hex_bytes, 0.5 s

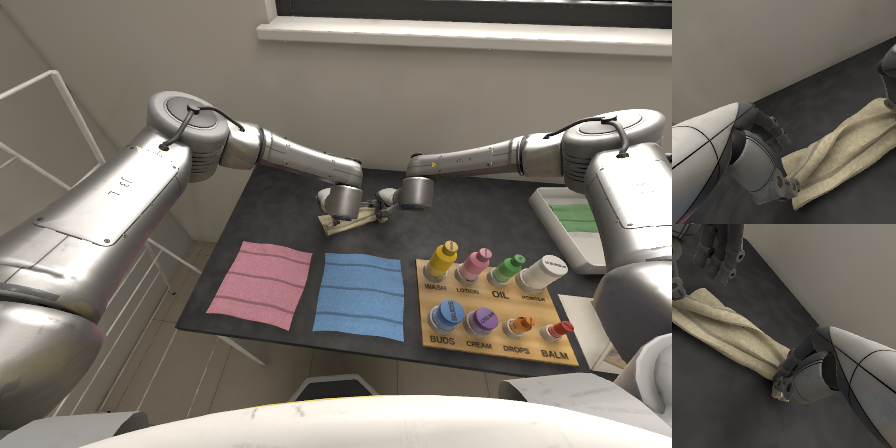R 157 663 543, 0 100 0, -33 0 94, 0, tips 19 53 131, 24 60 136, 6 62 136, -11 55 132. L -12 626 522, -4 99 10, 35 10 -93, 45, tips 14 -20 134, 25 -81 135, 7 -81 135, -11 -82 131. Base. Head -4 52. Camera 693, 0 79 61, 100 0 0

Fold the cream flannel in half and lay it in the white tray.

800800800800800800FFF8008008008008008008008008008008008007E49CA7F175D80887E91C800800800800800800800800800800800800800800800800800
